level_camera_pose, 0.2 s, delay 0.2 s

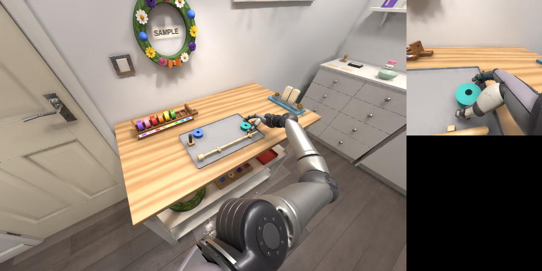R 238 490 559, -71 70 2, 2 0 100, 67, tips 12 -1 104, 20 79 105, 5 79 106, -9 34 55. Base. Head -50 45. Camera 517, 0 71 70, 100 0 0
R559622390429570502502500600067t500500500i500500500m500500500r500500500 B500500500 E500500

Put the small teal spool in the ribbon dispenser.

R559624390429570502502500600062t501504500i500496500m500496500r500500499
